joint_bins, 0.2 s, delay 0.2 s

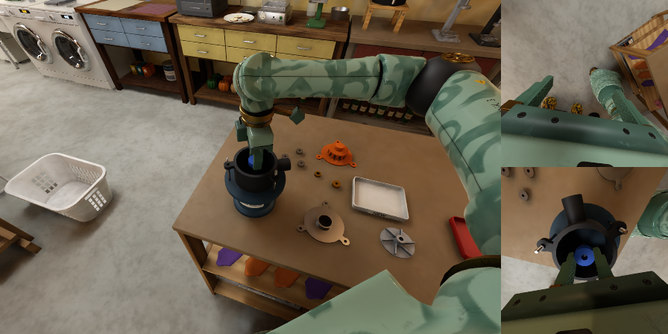R joints 91 42 -91 103 120 -105 16, 465 -190 180, 1 0 -100, -98 20 -1, 32. L joints 131 71 -107 104 154 -132 81, 403 402 358, 0 0 -100, 0 -100 0, 110. Torso joints 388. Base. Head -23 48. Camera 120 -30 573, 62 -26 -74, -39 -92 0

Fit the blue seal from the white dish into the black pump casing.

123 128 128 127 122 132 126 0 128 128 128 128 128 128 128 255 128 128 128 128 128 128
